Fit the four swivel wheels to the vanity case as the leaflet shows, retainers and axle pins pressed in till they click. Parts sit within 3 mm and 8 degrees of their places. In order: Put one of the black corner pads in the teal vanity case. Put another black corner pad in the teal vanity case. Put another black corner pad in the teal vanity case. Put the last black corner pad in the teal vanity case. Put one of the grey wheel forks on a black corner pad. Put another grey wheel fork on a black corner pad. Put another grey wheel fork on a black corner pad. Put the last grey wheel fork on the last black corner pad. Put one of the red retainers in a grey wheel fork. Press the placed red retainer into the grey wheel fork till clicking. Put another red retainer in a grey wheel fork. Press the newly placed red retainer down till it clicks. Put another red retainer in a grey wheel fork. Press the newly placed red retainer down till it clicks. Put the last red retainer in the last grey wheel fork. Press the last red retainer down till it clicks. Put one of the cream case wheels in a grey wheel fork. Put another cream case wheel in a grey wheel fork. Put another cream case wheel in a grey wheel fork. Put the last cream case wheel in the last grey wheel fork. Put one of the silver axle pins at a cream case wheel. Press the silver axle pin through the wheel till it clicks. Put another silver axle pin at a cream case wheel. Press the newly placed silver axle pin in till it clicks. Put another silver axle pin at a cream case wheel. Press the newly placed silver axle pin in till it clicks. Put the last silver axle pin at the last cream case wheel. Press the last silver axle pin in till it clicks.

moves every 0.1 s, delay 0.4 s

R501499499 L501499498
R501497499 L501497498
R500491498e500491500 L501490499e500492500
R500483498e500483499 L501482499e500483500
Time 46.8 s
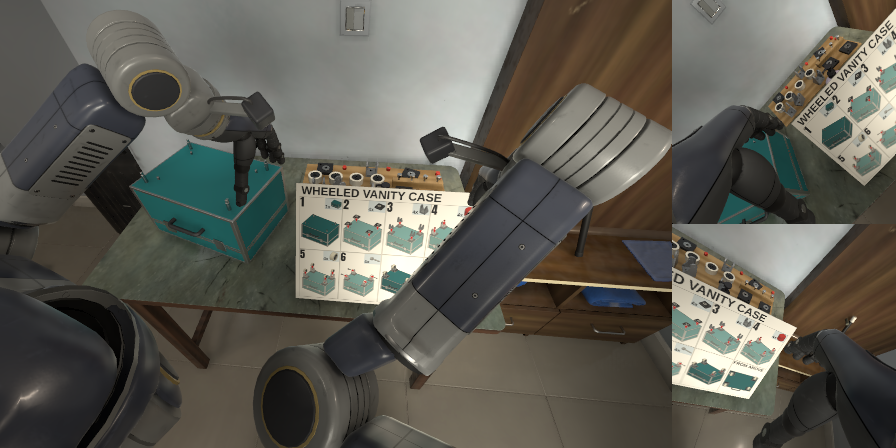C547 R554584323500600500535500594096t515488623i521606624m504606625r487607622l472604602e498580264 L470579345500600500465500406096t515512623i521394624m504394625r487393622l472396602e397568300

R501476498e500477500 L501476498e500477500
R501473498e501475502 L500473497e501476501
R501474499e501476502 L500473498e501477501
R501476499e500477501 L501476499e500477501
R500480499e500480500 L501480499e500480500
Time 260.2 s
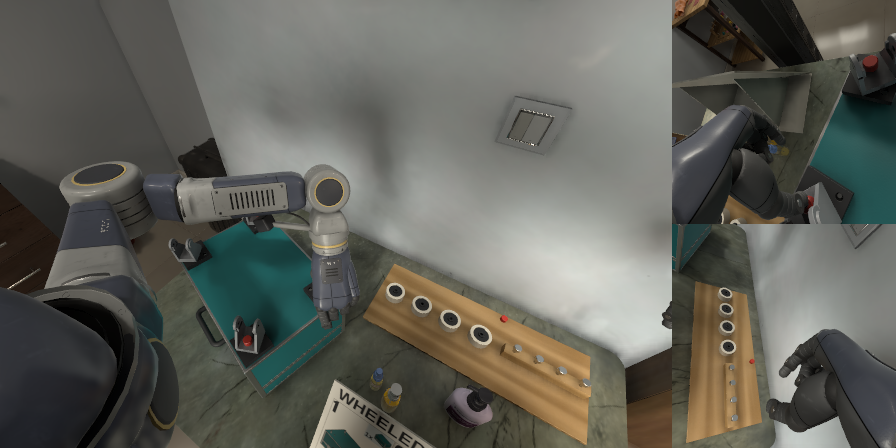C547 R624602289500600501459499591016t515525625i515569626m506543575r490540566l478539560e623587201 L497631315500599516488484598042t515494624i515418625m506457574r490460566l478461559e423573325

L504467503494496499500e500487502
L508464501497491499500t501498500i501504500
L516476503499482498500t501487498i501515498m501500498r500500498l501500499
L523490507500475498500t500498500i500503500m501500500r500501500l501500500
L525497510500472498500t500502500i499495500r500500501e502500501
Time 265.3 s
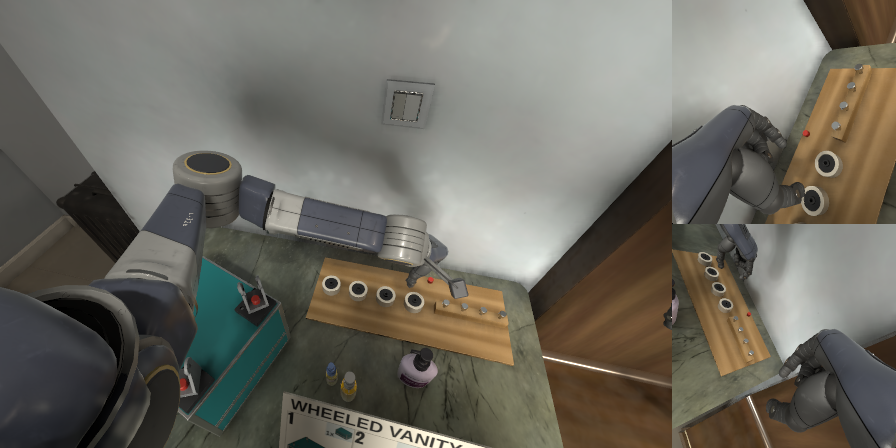C547 R623602288500600500459500591016t515525625i515569626m506543575r490540566l478539560e623587199 L549642338495600505425499434030t515484624i515422625m507457574r490460566l479461560e454574331

L519527526502488500500
L514521520501491500500
L509514513501494500500
L504507507501496500500
hold
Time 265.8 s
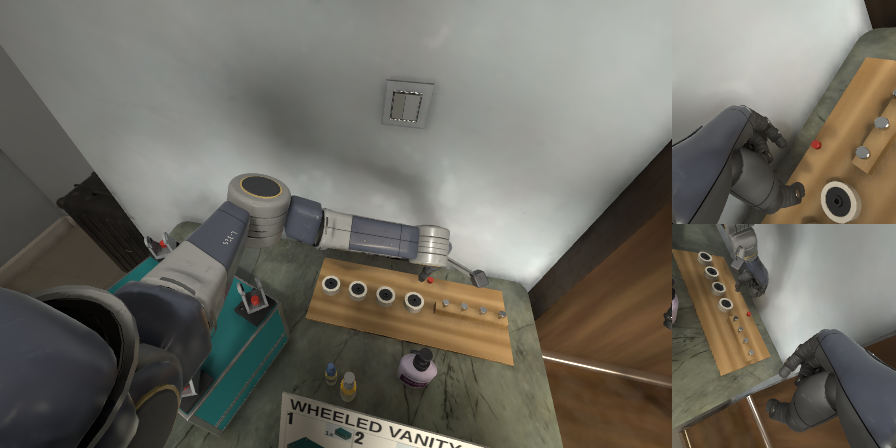C547 R623602288500600500459500591016t515525625i515569626m506543575r490540566l478539560e623587199 L560658353492600505441499419030t515484624i515422625m507457574r490460566l479461560e472583327

hold
hold
hold
L502508500t500495500i500504500
L505517500t500494500i500505500
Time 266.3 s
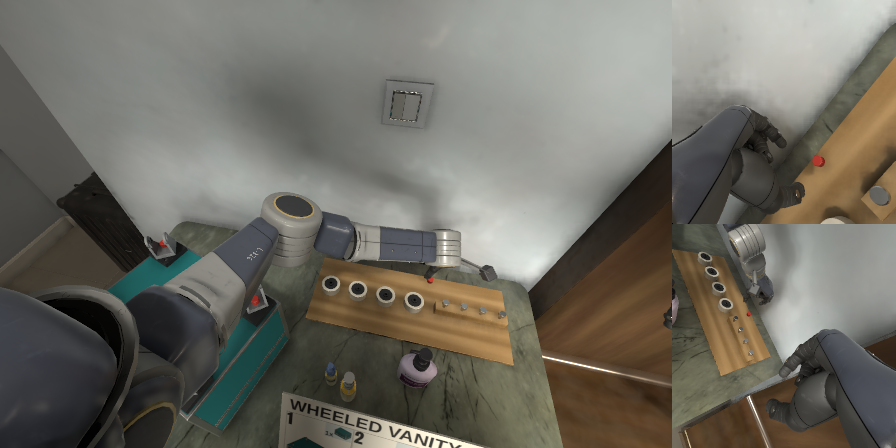C547 R623602288500600500459500591016t515525625i515569626m506543575r490540566l478539560e623587199 L564666360490599505450499413030t515484624i515422625m507457574r490460566l479461560e482587323

L507525500500501499500i500505500
L507527500t500496500i500505500
L503525500t500496500i500505500
L500519500i500505500
L499510499t500496500i500505500
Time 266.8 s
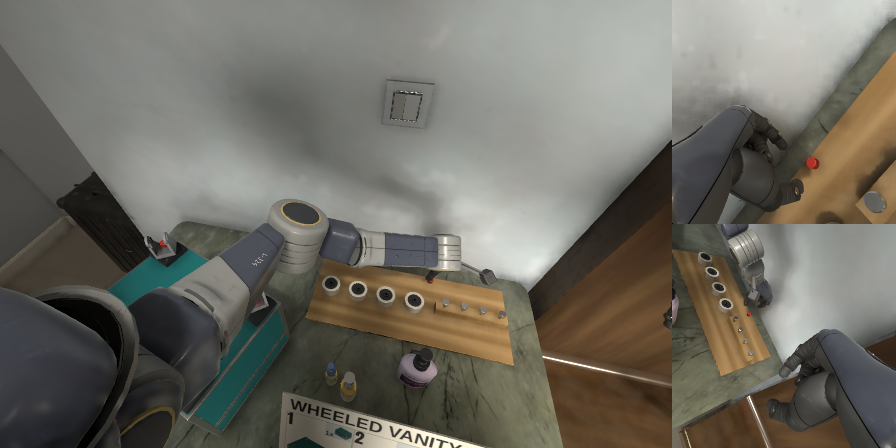C547 R623602288500600500459500591016t515525625i515569626m506543575r490540566l478539560e623587199 L566671360491599505450500413023t515480624i515426625m507457574r490460566l479461560e484589321

L499503499t500496500i500505500
Lt500496500i500505500
Lt500496500i501505500
Lt500496500i501506500
Lt500496500i501505500
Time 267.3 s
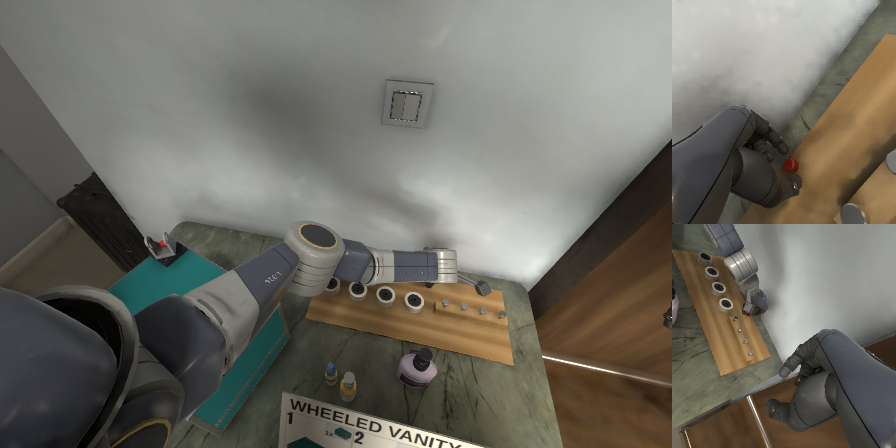C547 R623602288500600500459500591016t515525625i515569626m506543575r490540566l478539560e623587199 L568681361491599505450500414016t515475624i515432625m507457574r490460566l479461560e490595315

Lt499496500i500505500
Lt500498500
Lt500496499i500505498m500500499r500500499l500500499
Lt501494498i501506497m500500497r500500497l500500497
Lt501492498i501507498l501500497
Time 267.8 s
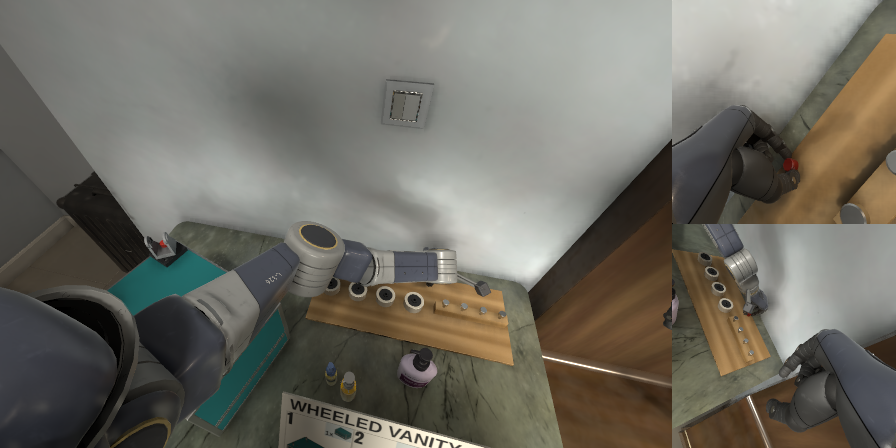C547 R623602288500600500459500591016t515525625i515569626m506543575r490540566l478539560e623587199 L568681361491599505450500414006t515469625i516440626m507457574r490460566l479461560e490595315

Lm500500497r500500497
Lm500500497r500500497l501499498
Lm500500497l500499498
L499497499
L499489499m500500497r500499498l500499498e499492505
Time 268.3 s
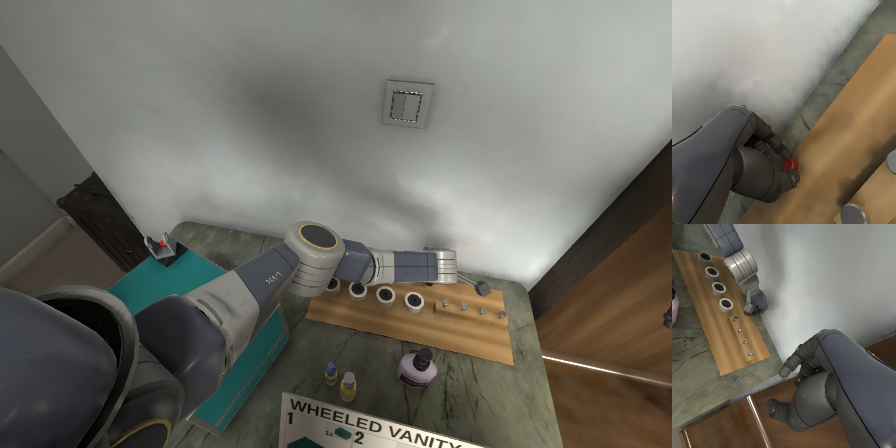C547 R623602288500600500459500591016t515525625i515569626m506543575r490540566l478539560e623587199 L568681361491599505450500414004t515468624i516442625m507457572r490460564l479461557e490595315

L496478499
L484469500500499500500
L470464500500498500500
L458463501500498500500e453481524
L451463500500498500500e448481520
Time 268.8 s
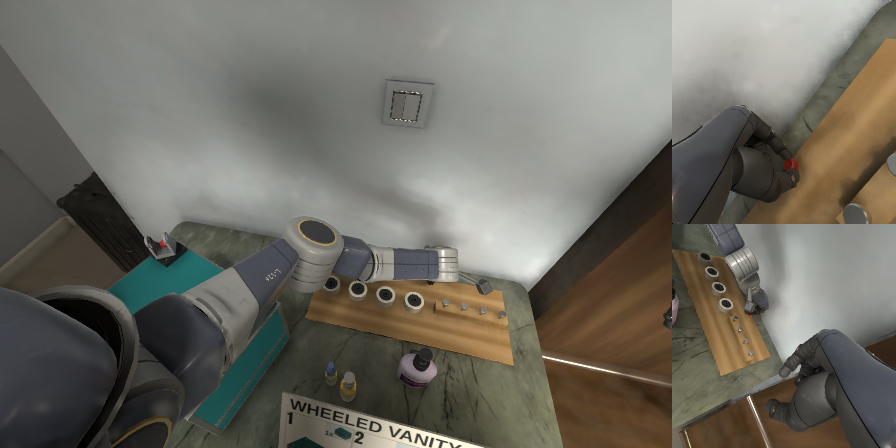C547 R623602288500600500459500591016t515525625i515569626m506543575r490540566l478539560e622587199 L568678361491599505450500414004t515468624i516442626m507456567r490460560l479459554e490594316

L449463500499497501500e448482514
L449463500499497501500e451479510
L449464500500497501500e451478506
L449464500500497500500e451479501
L449463500499497500500e452478497
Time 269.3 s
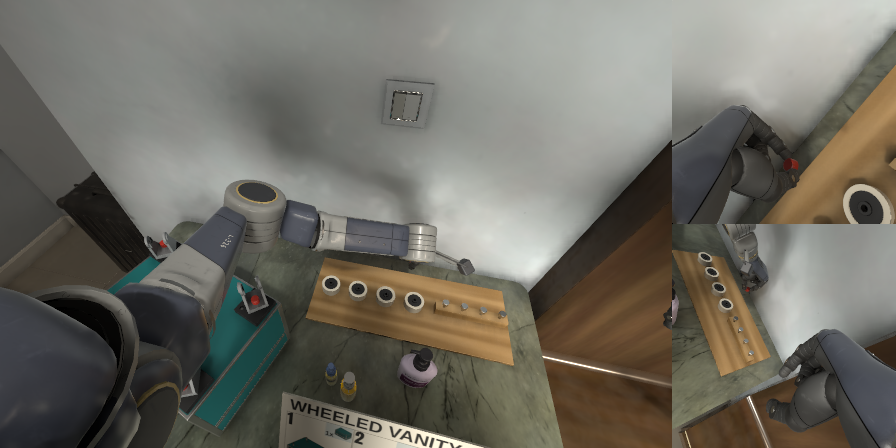C547 R623602288500600500459500591016t515525625i515569626m506543575r490540566l478539560e623587199 L549659361492599506453501412004t515468624i516442626m507456566r490459559l479459553e468585327

L450463500499497500500e453477493
L452465500499498501500
L456468500499498501500
L466475500
L477483500500499500500
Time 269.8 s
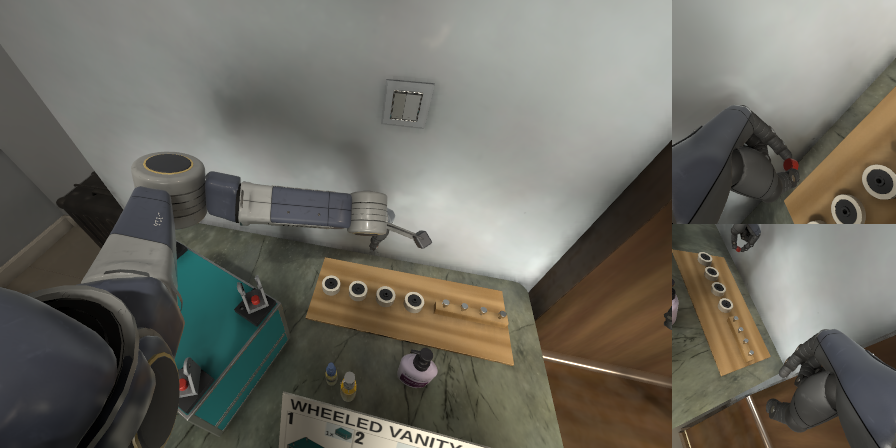C547 R623602288500600500459500591016t515525625i515569626m506543575r490540566l478539560e623586199 L523639361491599505458501409004t515468624i516442626m507456566r490459559l479459553e441573329

L488491500500499500500e492491496
Le498496499
hold
hold
hold
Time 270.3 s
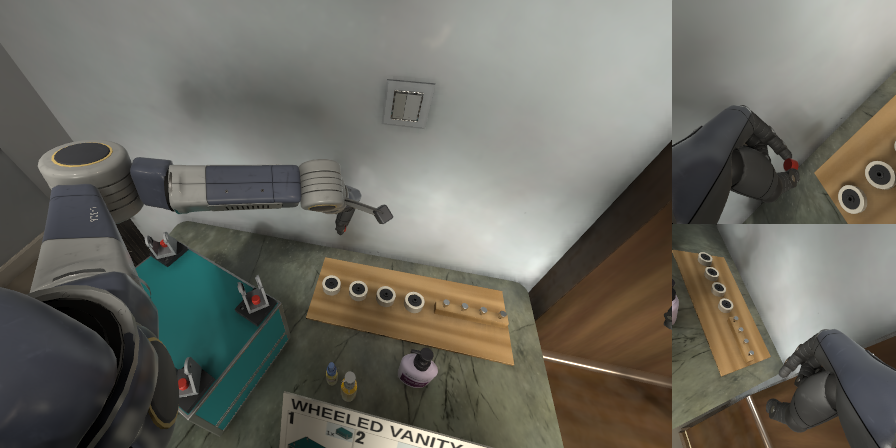C547 R624602288500600500459500591016t515525625i515569626m506543575r490540566l478539560e623587199 L505626361491599505460501408004t515468624i516442626m507456566r490459559l479459553e422565323

hold
B500500504
L499500499 B499500514
B498500529
B497499543
B496499555
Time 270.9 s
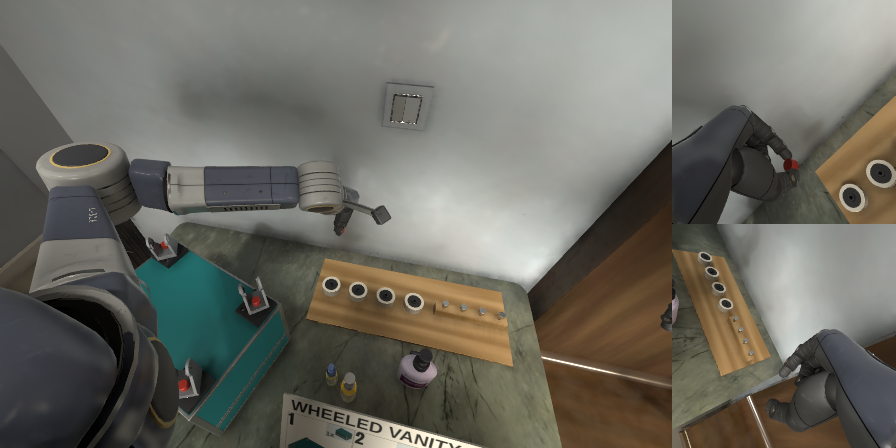C547 R624603288500600500459500591016t515525625i515569626m506543575r490540566l478539560e623587199 L504627361491599504461500408004t515468624i516442626m507456566r490459559l479459553e421565323

B496499564
B495499569
B495499571
B495499570
L499499499 B496499565
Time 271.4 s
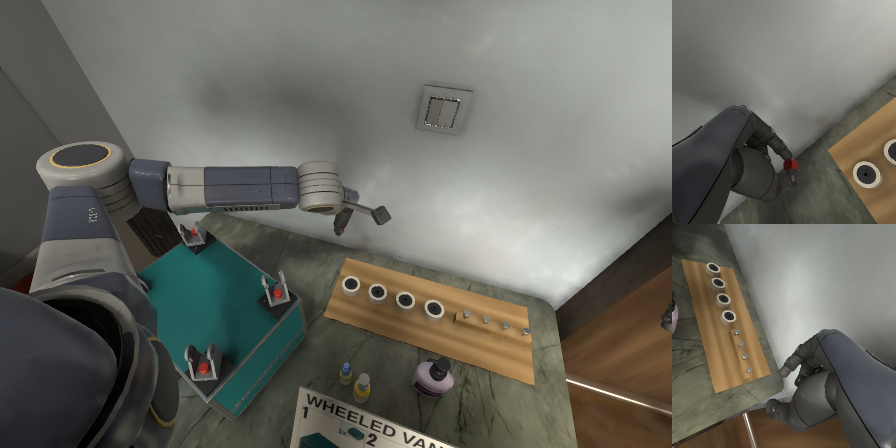C547 R623603288500600500459499591016t515525625i515569626m506543575r490540566l478539560e623587201 L504627361490599504461500408004t515468624i516442626m507456566r490459559l479459553e418565320

B496499556
B497499544
B498500531
B499500516
hold
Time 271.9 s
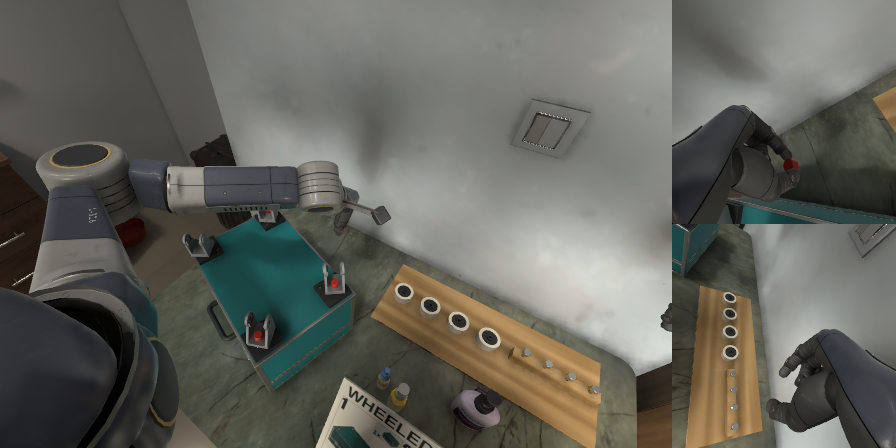C547 R624603288500600500459500591016t515525625i515569626m506543575r490540566l478539560e623587199 L504627361491599504461500408004t515468624i516442626m507456566r490459559l479459553e421565323

hold
hold
hold
hold
L490497500
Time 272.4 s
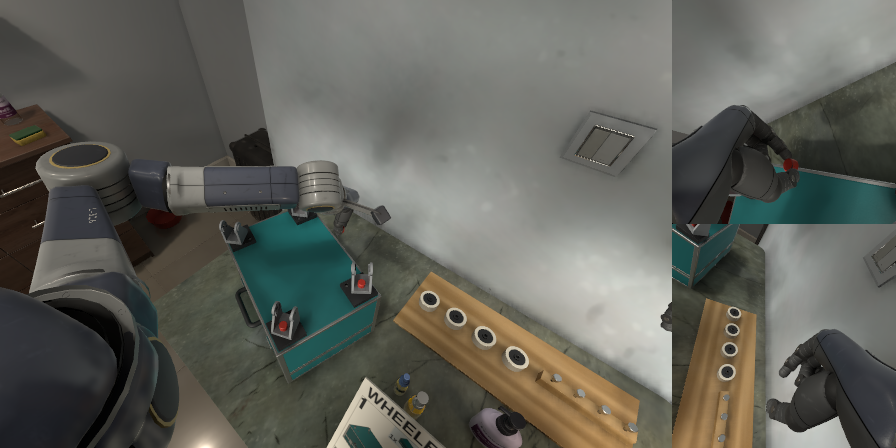C547 R624603288500600500459500591016t515525625i515569626m506543575r490540566l478539560e623587199 L505627361491599504461500408004t515468624i516442626m507456566r490459559l479459553e421565323

L480495500500499500500
L469492501500498500500
L459489501500498500500e468491478
L451487502500498500500e463488471
Re501499501 L447487502500497500500e463488466
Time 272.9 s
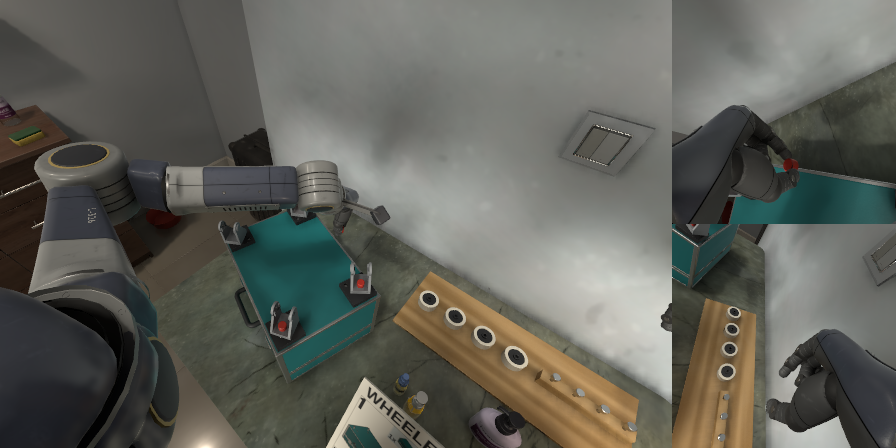C547 R624603288500600500459500591016t515525625i515569626m506543575r490540566l478539560e623587199 L503627361490599504461500408004t515468624i516442626m507456566r490459559l479459553e419565322

L445488502500497500500e465490462
L445490502500498500500e467492459
L445492503500497500500e474493461
L445496502500497500500e479495462
L449500502500497500500e482498464
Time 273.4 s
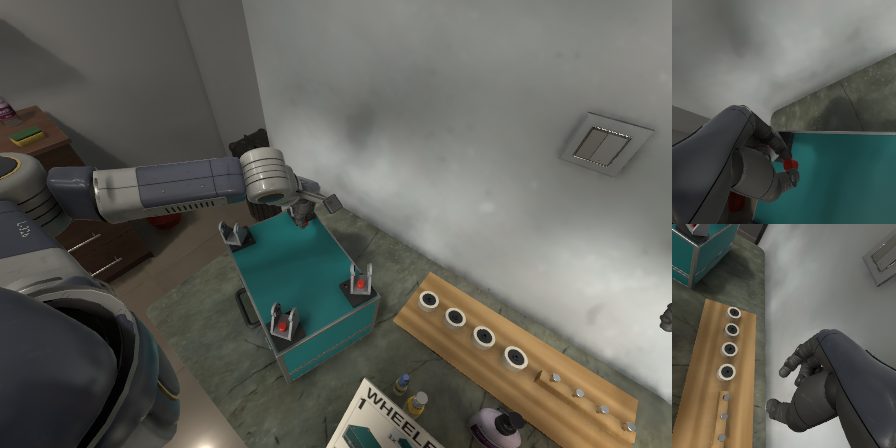C547 R624604288500600500459500591016t515525625i515569626m506543575r490540566l478539560e623588199 L484622362490599504464500407004t515468624i516442626m507456566r490459559l479459553e402561308

L454501502500497500500
L465503501
L476503500500499500500
L488502500
hold
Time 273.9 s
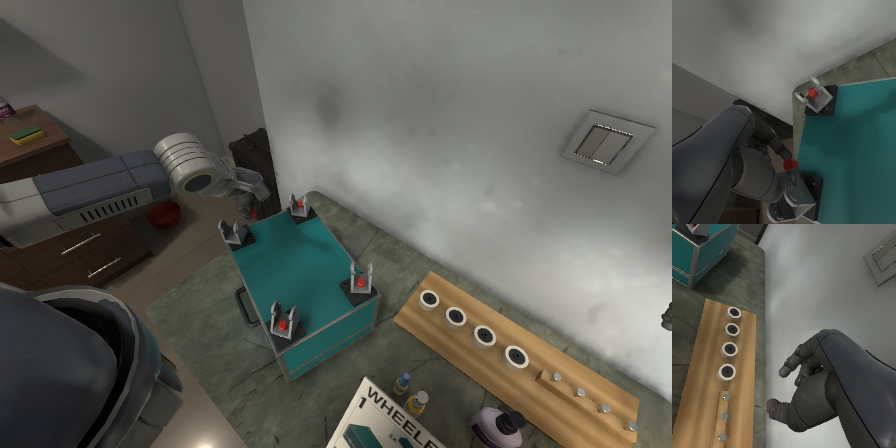C547 R624603288500600500459500591016t515525625i515569626m506543575r490540566l478539560e623587199 L454618363490599504469500405004t515468624i516442626m507456566r490459559l479459553e388557286

hold
hold
hold
hold
L501509499500499501500
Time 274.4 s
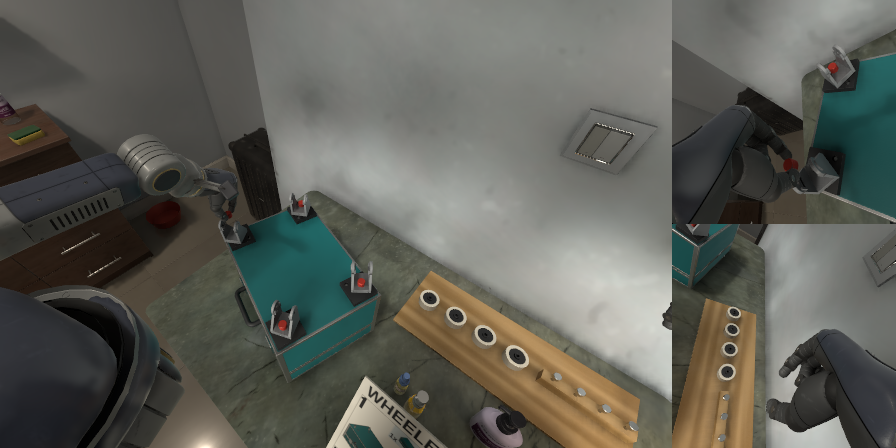C547 R624602288500600500459500591016t515525625i515569626m506543575r490540566l478539560e623587199 L441619364490599503471500404004t515468624i516442626m507456566r490459559l479459553e386558279

L502518500500498501500
L502523500e501511507
L501523500
L500519499
L500514498
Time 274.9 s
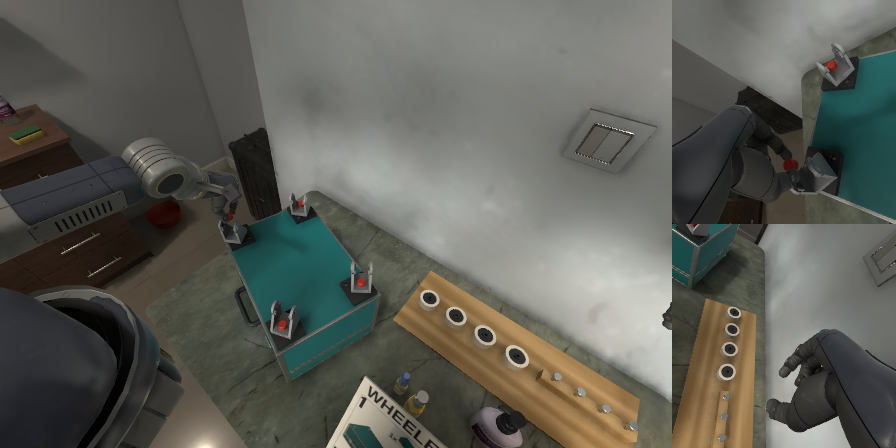C547 R624602288500600500459500591016t515525625i515569626m506543575r490540566l478539560e623587199 L441621364489599503472500404004t515468624i516442626m507456566r490459559l479459553e386558280

hold
L499502499
hold
hold
L500499499t501495499i501506498r500499499
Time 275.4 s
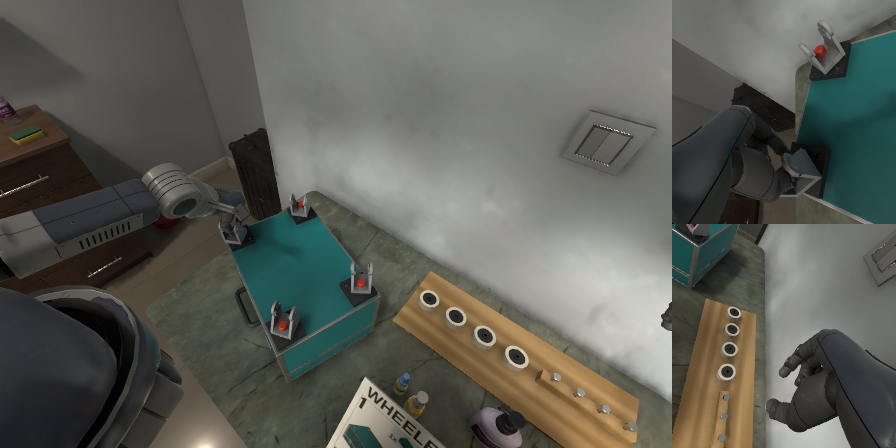C547 R624603288500600500459500591016t515525625i515569626m506543575r490540566l478539560e623587199 L442632364489599503473500404004t515468624i516442626m507456566r490459559l479459553e386565281

Lt500498500i500502500r500499500
L499499498t500501500i500499500r500501500
Lt500502500i500498500r500501500
Lt500503500i500497500
Lt500504500i499496500
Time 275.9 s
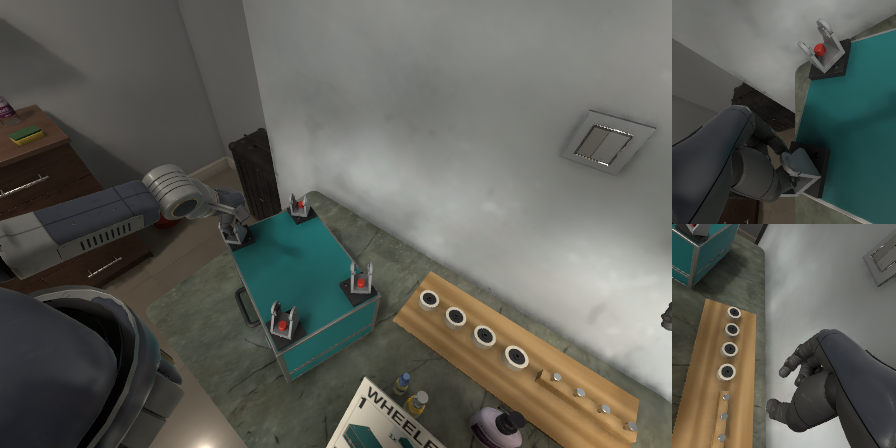C547 R624603288500600500459500591016t515525625i515569626m506543575r490540566l478539560e623587199 L442632365489599503473500404004t515468625i516442626m507456566r490459559l479459553e386566281

Lt500511500i499487499m500500502r500500502l500501502
Lt500518500i499480499r500501503l500500503
Lr500502503
Lt500509500i500490500m499500506r500500502l500500503
Lr500500502
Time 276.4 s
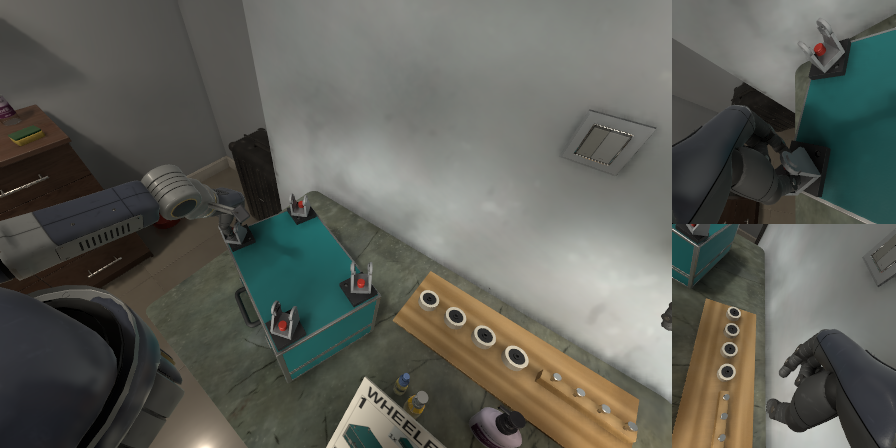C547 R624603288500600500459500591016t515525625i515569626m506543575r490540566l478539560e623587199 L441632364489599503473500404011t515472625i515437626m507456566r490460559l479459553e386566281

hold
Lr500500502l500501501
Lm500500501
hold
Lr499499501l501501501
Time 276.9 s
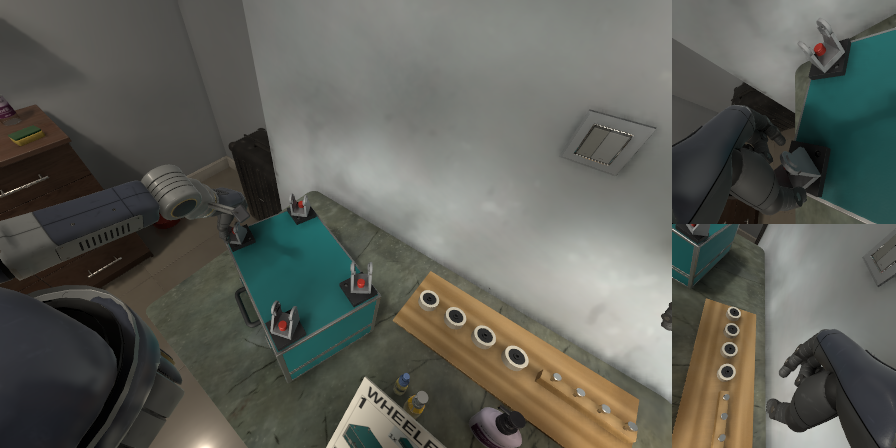C547 R624603288500600500459500591016t515525625i515569626m506543575r490540566l478539560e623587199 L441632364489599503473500404037t515489625i515418625m506457573r491461563l478460558e386566281

L500499499
L500496500
L501492501
L500490502499500499500
L500489503498500499500
L500490504498500499500
L501492505498500499500
L502495507497500499500
